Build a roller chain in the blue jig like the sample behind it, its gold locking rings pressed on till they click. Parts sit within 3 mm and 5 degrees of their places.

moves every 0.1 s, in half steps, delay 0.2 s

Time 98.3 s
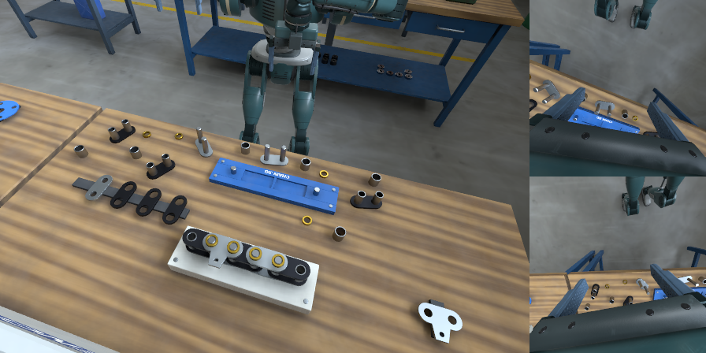C552 R437590474500600500600500490110e403552539 L523613438500600500600500491110e590574466

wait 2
R493500500500504500500
R483500504497510501500
R473500504497516501500e493506519
R464500508497520501500e492506523
R456500510496526500500e491510530
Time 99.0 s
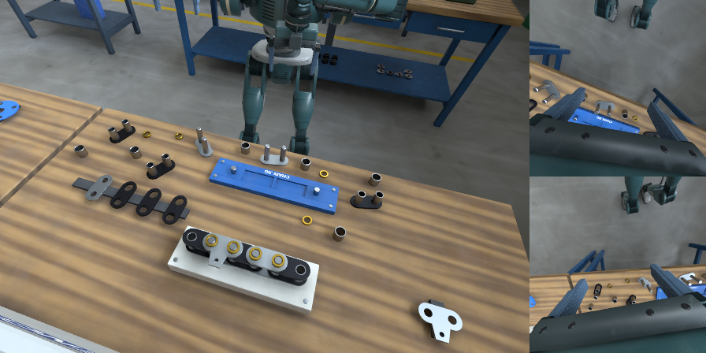C552 R434590474500600498599500484110e402553541 L523613438500600500600500491110e590574466

R448504514496532500500e487516535
R441508517496536500500e485522538
R436512518495540497500e482528539
R435516520496542495500e481532540
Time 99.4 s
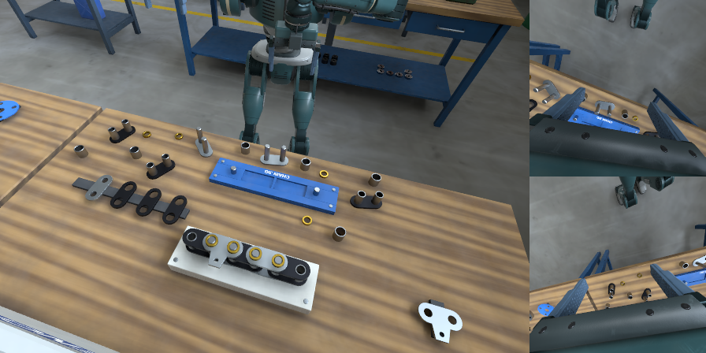C552 R423590477500600495592498462110e400556548 L523613438500600500600500491110e590574466

R435524523497544493500e482536539
R437532524497546493500e481546537
R440538523498546492500e482548531
R447544520501544491500e483552527
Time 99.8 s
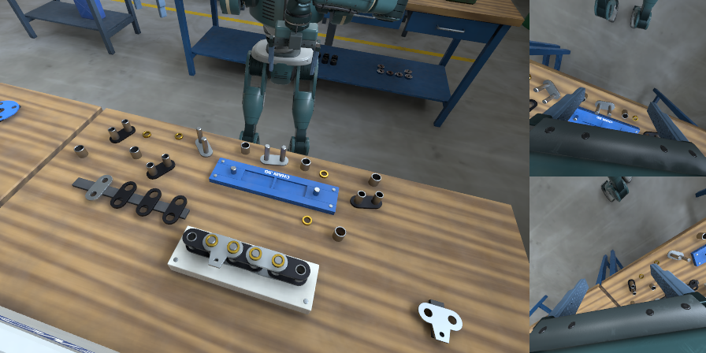C552 R409596482503600492575492434110e395565557 L523613438500600500600500491110e590574466

R454550516502544489500e484554518
R463556509504542491500e485556509
R473558502504538491500e484562502
R483560496505534492500e487558491
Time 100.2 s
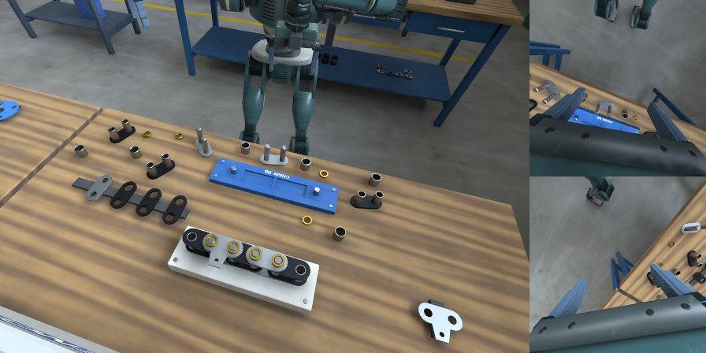C552 R399606485508599491548488413110e392577561 L523613438500600500600500491110e590574466

R493560488507532493500e489554481
R500558481509530494500e490550475
R506552475508526495500e492544469
R513546473507522497500
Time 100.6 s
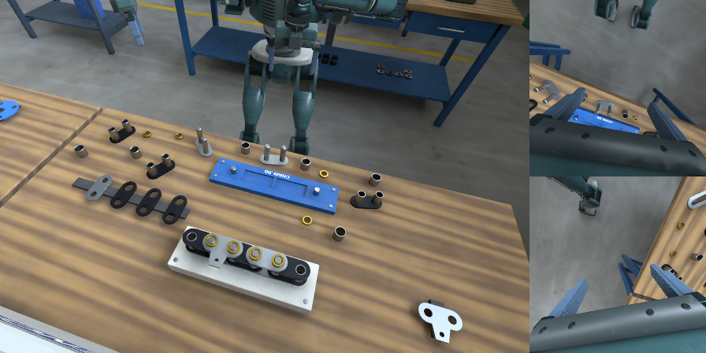C552 R397619483512599493525490404110e389589558 L523613438500600500600500491110e590574466

R517540470507520500500e496536462
R519532467508518503500e498528458 Le499498502
R522526466506514506500e499520457
R524520463505514508500e500514455
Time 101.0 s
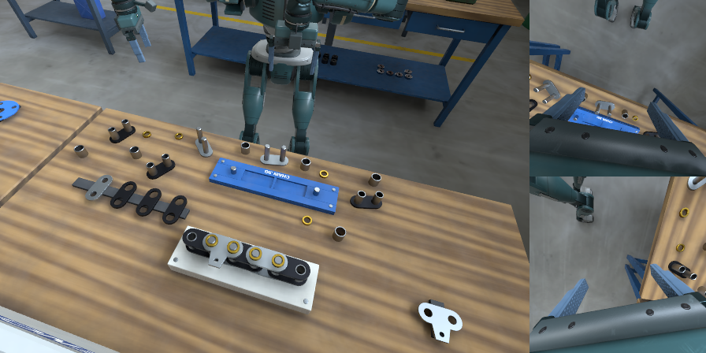C552 R400628477512599497510496401110e388596550 L523613438500600500600500491110e590574466

R521514468505512508500e502504461
R515510474503510509500e502502468
R513506475502508508500e502500471
R513504480502506508500e502498475
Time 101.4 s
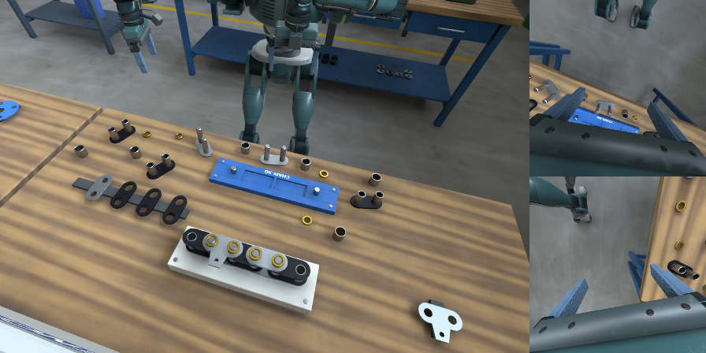C552 R404631470506600499501499400110e389598541 L523613438500600500600500491110e591573466

R510502485500506507500e501496479
R508500488500504504500e501496484
R504500491501502503500
hold
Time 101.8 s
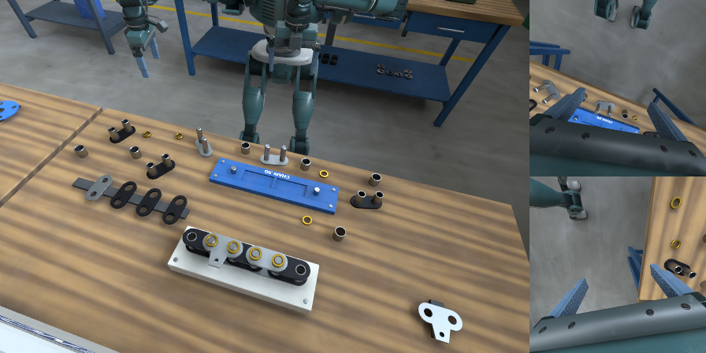C552 R406632466501600500496500400110e390598537 L523613438500600500600500491110e590574466

hold
hold
hold
B505500498
B514500495
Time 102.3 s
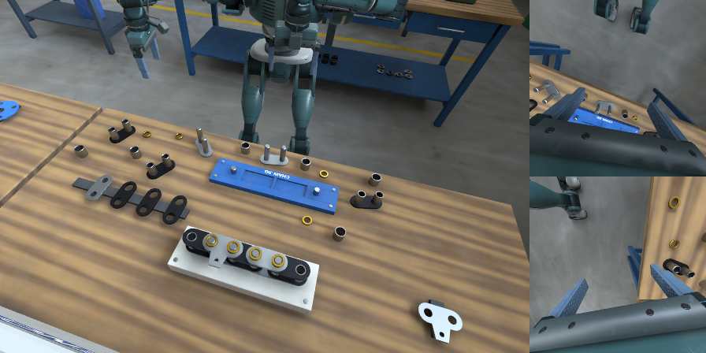C552 R406632466500600500496500400110e390597536 L523613438500600500600500491110e590574466

B526501491
B537501487
B547501484
B555501481
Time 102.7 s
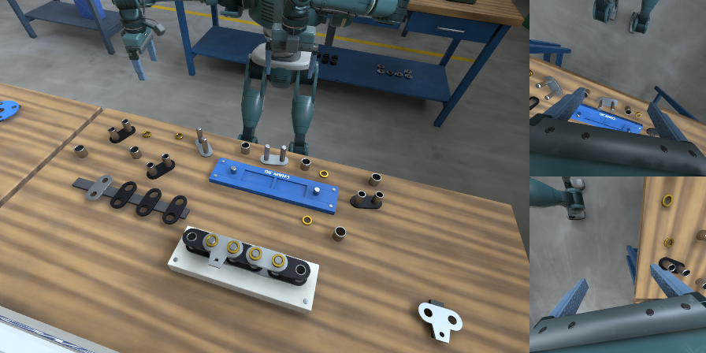C552 R404632459500600500494500400110e388597530 L519613428500600500599500488110e587574455

B561501479
B564501478
B565500477
B565500477
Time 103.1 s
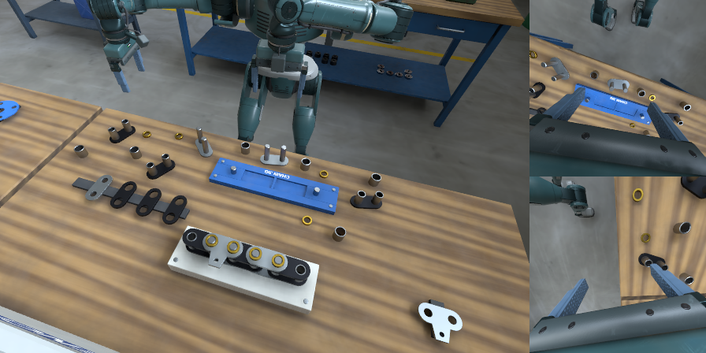C552 R395632441500600500488500401110e385597512 L509613403500600500598500482110e579574426

B562501478
B557501480
B549501482
B541500486
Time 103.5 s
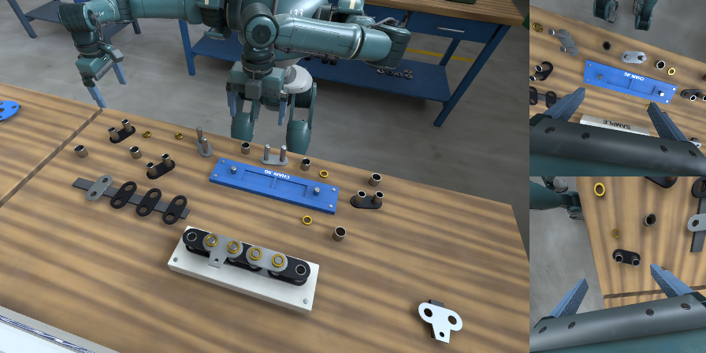C552 R385632423500600500481500402110e380597495 L496613377500600501597500476110e567574395

B530500490
B519500493
B508501497
hold
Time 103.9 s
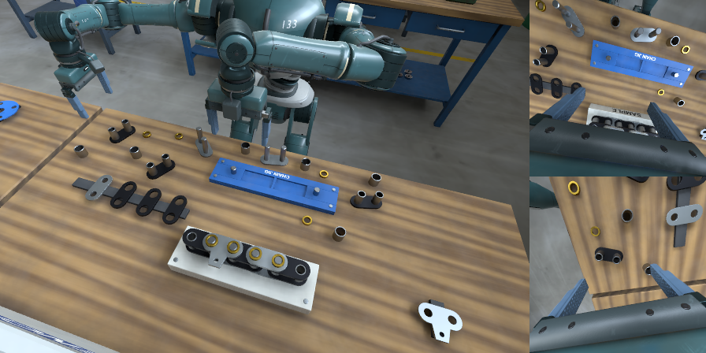C552 R379632413500600500478500403110e376597486 L488613364500600501596500472110e560574380

hold
hold
hold
hold
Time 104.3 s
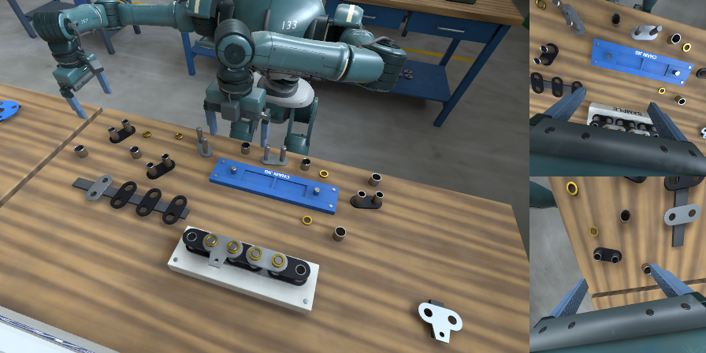C552 R380632413500600500478500403110e376597486 L489613364500600500596500472110e561574380

hold
R504512505500510500496 L509512513500498500497
R507526512500522500488 L520526527500494500491
R508538517500530500500 L540546549500490500500
R510546518500536500493 L555562566500486500492
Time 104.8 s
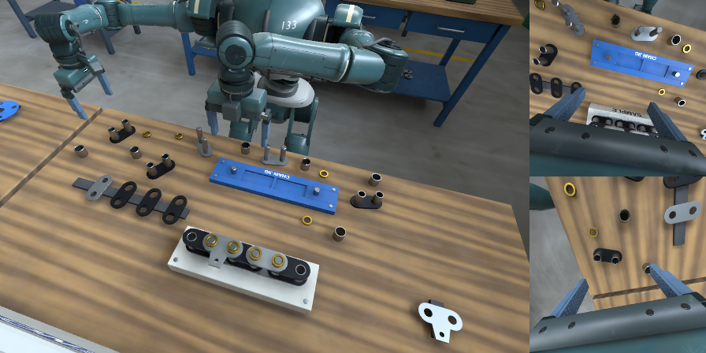C552 R380635414500600500470500405099e376598487 L491616367500600500597500474101e564575379

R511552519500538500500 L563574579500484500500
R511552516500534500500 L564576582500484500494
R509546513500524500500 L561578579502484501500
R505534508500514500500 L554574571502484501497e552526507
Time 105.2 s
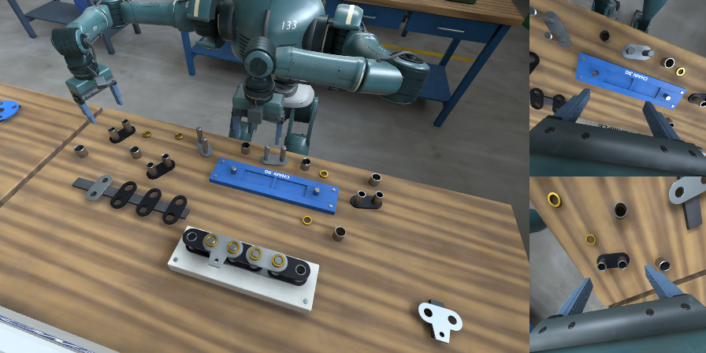C552 R383645418500600500446500416092e377598493 L503630383500600499599500485087e578582379

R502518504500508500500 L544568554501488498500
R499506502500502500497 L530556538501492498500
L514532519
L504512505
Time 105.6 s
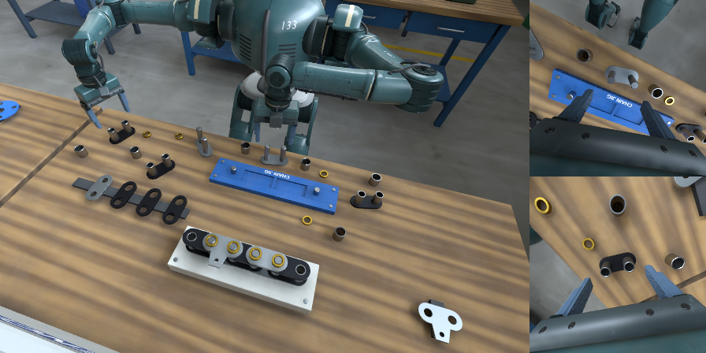C552 R383650420500600500440500420089e377598494 L513645395500600500600500494084e587587380

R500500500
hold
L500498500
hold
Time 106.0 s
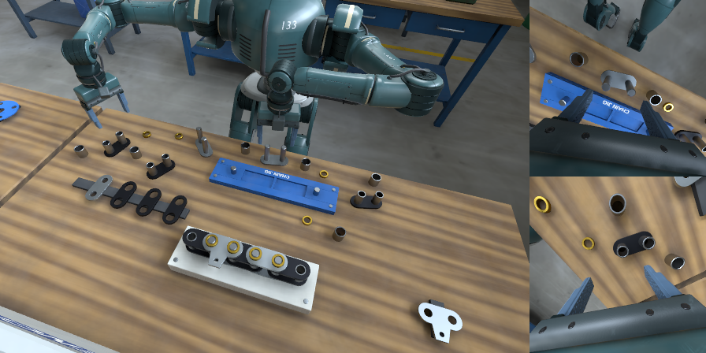C552 R383650419500600500441500420089e377598494 L513646396500600500600500495084e587588380

hold
hold
R502494463500494500500
R502490430500488500500
R503500421500486500500
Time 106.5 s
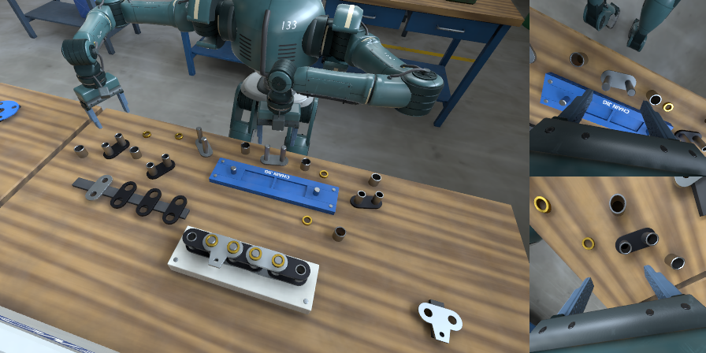C552 R383650417500600500442500419089e377599491 L513646396500600500600500494084e587588380

R502512437500488500500
R501510465
hold
R500500500
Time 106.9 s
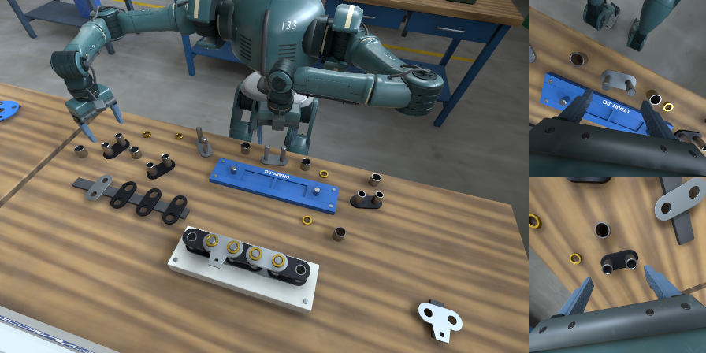C552 R384651404500600500449501414089e377603478 L513646396500600500600500494084e587588380

hold
R500504500 L500502500
R500514500 L500512504
R500526500 L501522510
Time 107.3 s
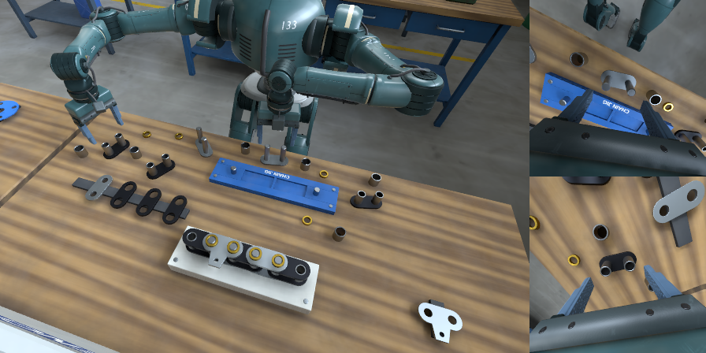C552 R384651404500600500449500414089e377603478 L513646396500600500600500494084e587588380

R500532500497498501500 L501526510502502501500
R502534501 L501526510
R502532501 L501528506
R500532500 L501532503
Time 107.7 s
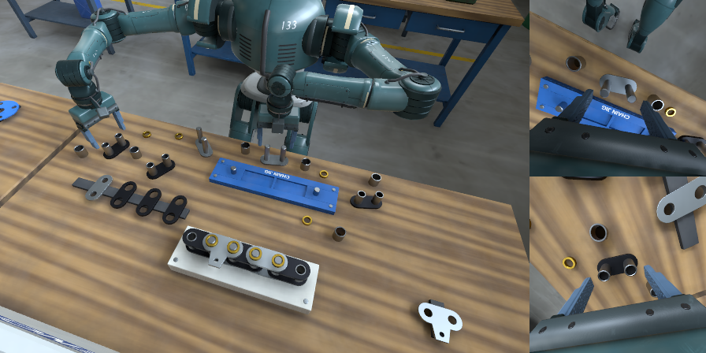C552 R384657404500600499450499414089e377604479 L513651398500600501600500494084e587591380

R498526499 L500528500
R501520498500500500474 L500520500500500500473
L500510500
R500502500
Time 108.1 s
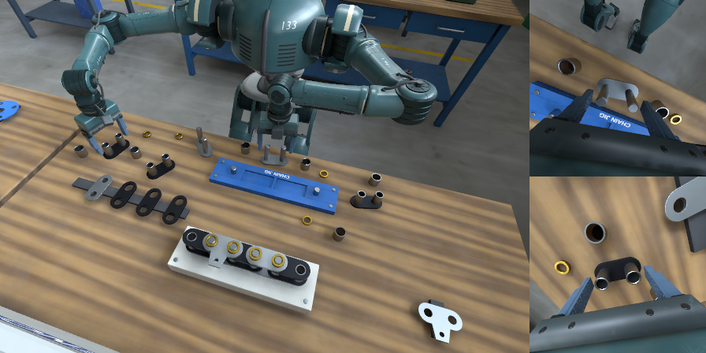C552 R384663404500600499450499414083e377606479 L513657398500600501600500494082e586594379

hold
hold
hold
R500496500 L500498500
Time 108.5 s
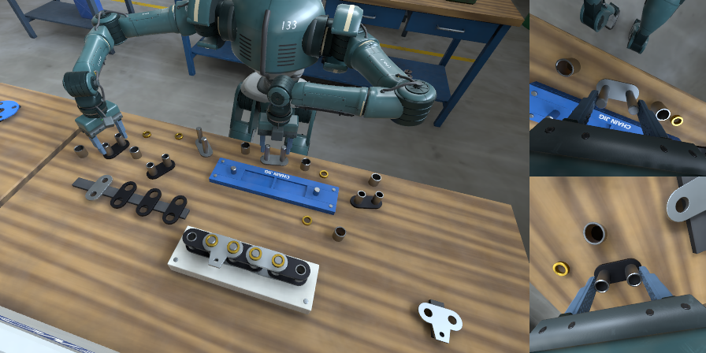C552 R384663404500600499450499414074e377606479 L513658398500600501600500494068e586595379

R500472500 L500484500
R508444498500504500500 L498466496
R540426493500526500500 L491448485500504500500
R575426487500548500500e502482468 L481440466500510500500
R598444480500560500500 L469454444500516500500
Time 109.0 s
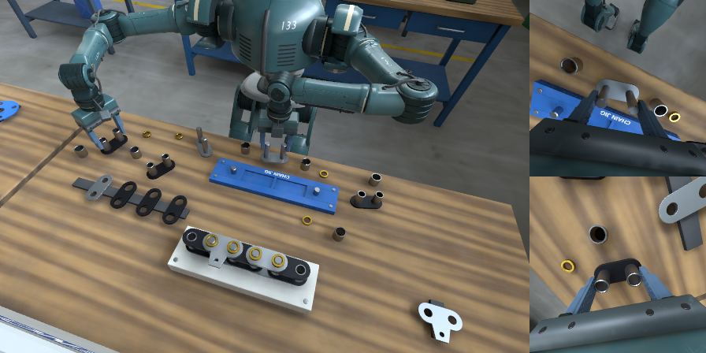C552 R387654403500600499442499418074e377604478 L513651397500600501600500492068e586592380

R609462478500568500500 L458474428499518502500
R613476475501572498500 L457496427497520501500e465498492
R613478475501572498500 L461508432498520499500e462498492
R612480477500572500500 L472518451500514500500
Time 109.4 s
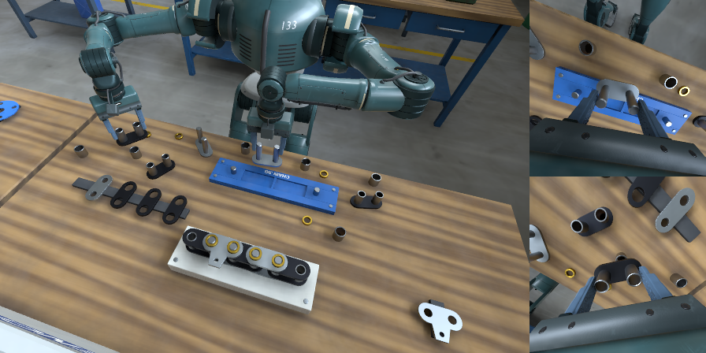C552 R410644398500600499411500455074e379603466 L505646383500600501598500479068e580589378

R609480478500572500500 L483522470499508502500
R607480478500568500500e535486423 L493516488
R593484481500560500500e533476433 L498504496
R568488487498544499500e525472454
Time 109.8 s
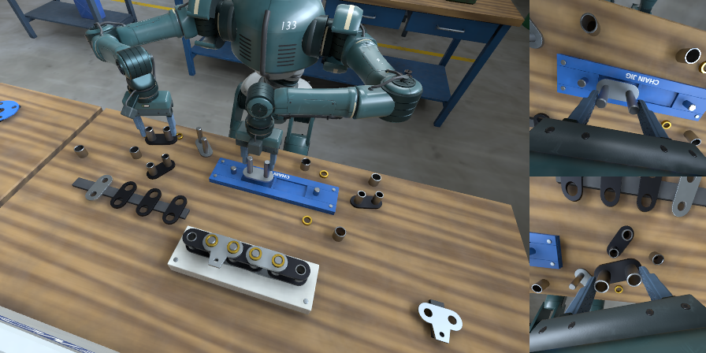C552 R434640393500600500400500505074e386603448 L500650375500600501596500472068e576591377

R540492493499526497500e512476477
R517494496501512498500e508482488
R503498499500504500500
hold
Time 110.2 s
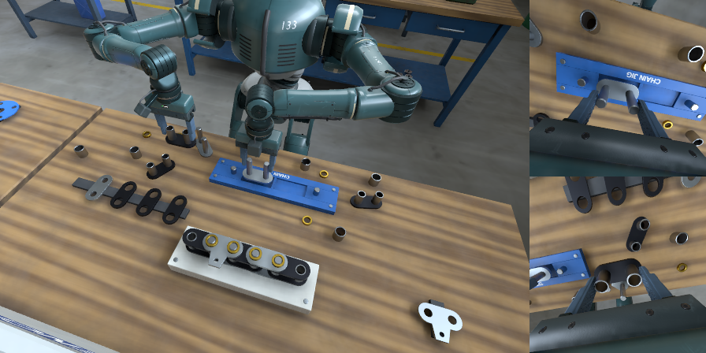C552 R444639391500600500404500527074e390598441 L500650375500600501596501472068e576591377

hold
L501508503501500498500
L501516503
R500498500 L499518502
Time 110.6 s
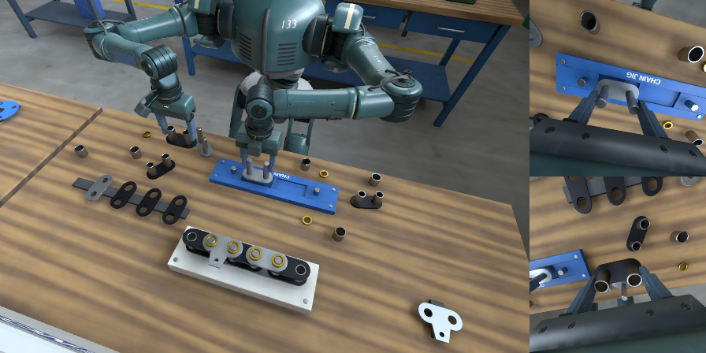C552 R444639391500600499404500527074e390598442 L500651376500600501596500472068e576591377

L500512500
L500508500
L500510500500500500511
hold
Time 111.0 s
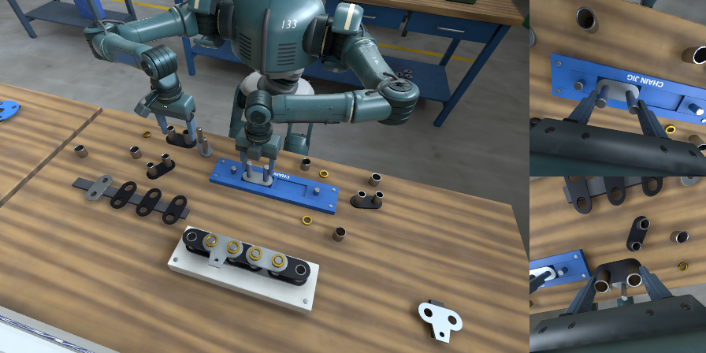C552 R444639391500600499404500527074e390598442 L500654376500600501596500472068e575593377

hold
hold
R503496499 L502496501
R514486497 L502474501
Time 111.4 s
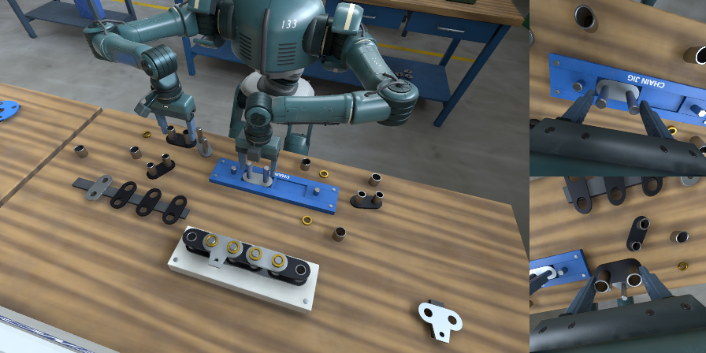C552 R444639391500600499404500527074e390598442 L500655376500600501596500472079e575593377

R529476492 L505448503500504500500
R555476485 L534438510500522500500
R575482479 L568446520502544501503
R587490475e553468444 L594478527502560501500
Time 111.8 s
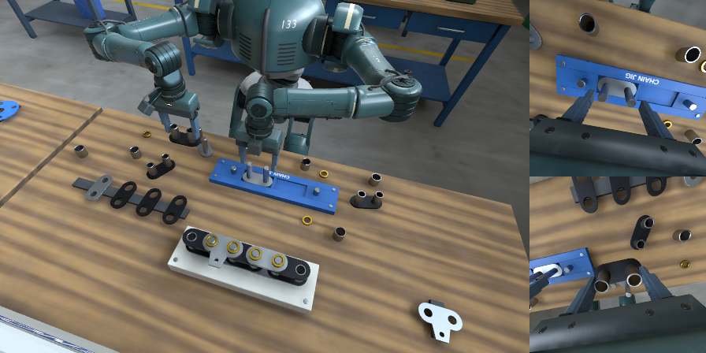C552 R451635389501600499404501527074e394596436 L503646377501600501594500466079e578589378

R591496473e560468444 L608508531500568500504
R591500473e566480445 L610524533500568500500
R589502476e568492449 L599524531500564500500
R583506478 L576518523501550498500
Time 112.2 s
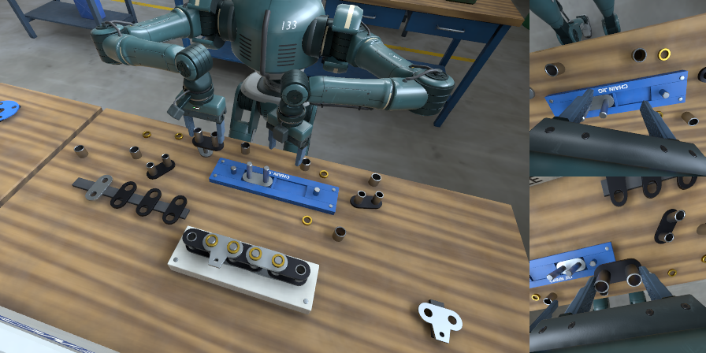C552 R470634384500600500404500527074e407591424 L525645383500600501568501427083e600591385

R573510478 L548512514501532498500
R554518482 L523506508501516498500
R535520489
R519512496 L500500500
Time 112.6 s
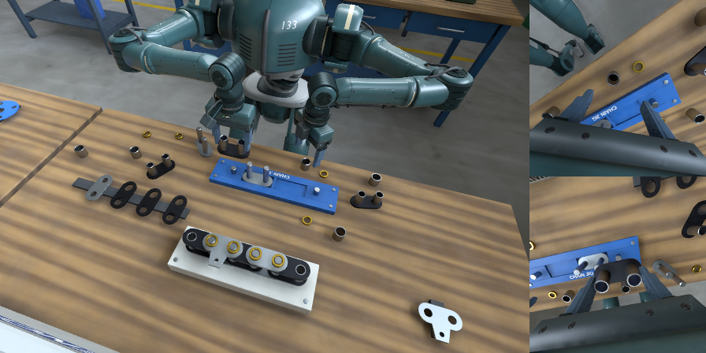C552 R486637379500600500404500527074e420591416 L537648387500600501546501411083e612593392

hold
R500498500500502500500
hold
hold
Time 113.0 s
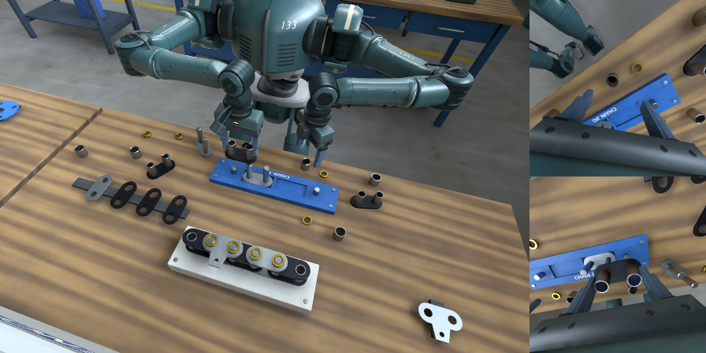C552 R488639379500600499404501528074e422592414 L537648387501600501546501411083e611593392

R498506499
R499514497
R500518496
R502518497500502500500
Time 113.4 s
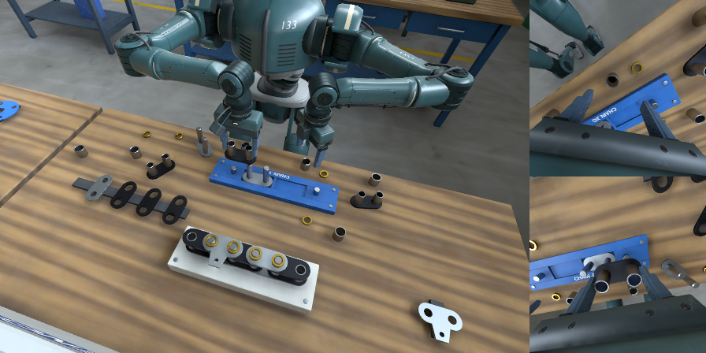C552 R488640378500600499404500528074e422593414 L537648387501600501546501411083e611593392

R501518498
R500520500
R500530500
R500538500
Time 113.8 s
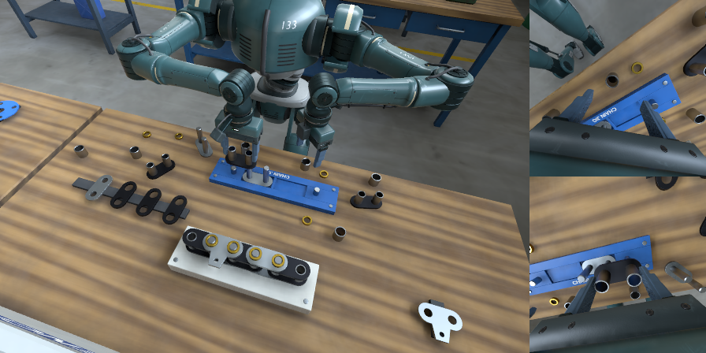C552 R488645378500600499404500529074e422595414 L537648387501600501546501411083e611593392

R500536500
R500530500
R500530500
R501528498
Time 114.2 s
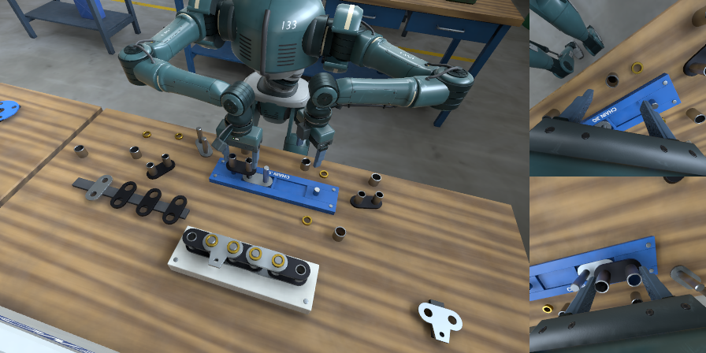C552 R488653378500600500404500529074e422599414 L537648387501600501546501411083e611593392

R500524500
R500522500500500500511
hold
R500502500
